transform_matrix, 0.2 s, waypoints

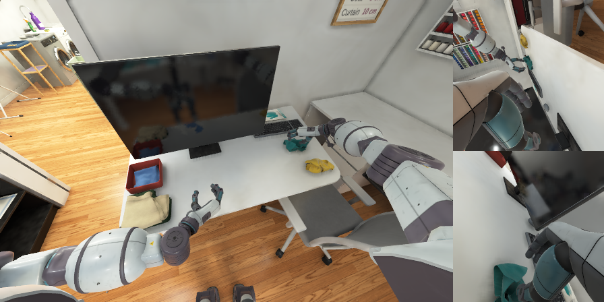R 803 -539 360, 36 7 -93, 38 90 21, 57, tips 21 20 153, 30 97 154, 6 97 155. L 430 61 445, 93 18 -33, -19 98 1, 55, tips 21 -20 153, 30 -96 155, 6 -96 154. Base. Head -5 48. Camera 104 -7 1073, 67 -6 -74, -9 -100 0
right matrix: -0.851 0.379 0.365 0.803 0.430 0.900 0.068 -0.539 -0.303 0.215 -0.929 0.360; gripper: 0.057; thumb: 0.021 0.020 0.153; index: 0.030 0.097 0.154; middle: 0.006 0.097 0.155
left matrix: -0.327 -0.186 0.927 0.430 -0.056 0.983 0.177 0.061 -0.943 0.006 -0.332 0.445; gripper: 0.055; thumb: 0.021 -0.020 0.153; index: 0.030 -0.096 0.155; middle: 0.006 -0.096 0.154
base: 0.000 0.000 0.000
head: -0.086 0.836

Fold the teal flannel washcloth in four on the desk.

right matrix: -0.851 0.379 0.365 0.812 0.430 0.900 0.068 -0.535 -0.303 0.215 -0.929 0.336; gripper: 0.056; middle: 0.006 0.097 0.154
left index: 0.030 -0.095 0.155
head: -0.079 0.836
